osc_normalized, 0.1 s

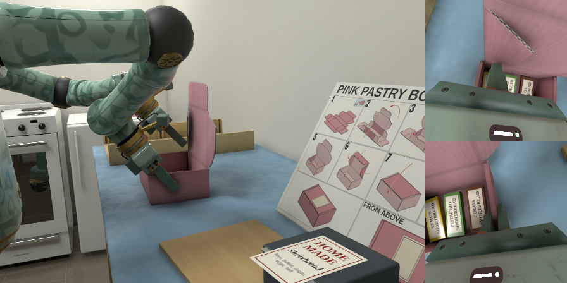R 464 -72 43, 58 -14 -80, -22 -98 1, 9. L 566 83 107, 65 -14 -75, -23 -97 -1, 0. Base. Camera 122 -868 317, 49 85 -20, 86 -50 -4

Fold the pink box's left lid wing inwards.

[0.000, 0.000, 0.000, 0.000, 0.000, 0.000, 0.99, 0.032, -0.017, -0.007, 0.000, 0.000, 0.000, 1.00, 0.000, 0.000, 0.000]
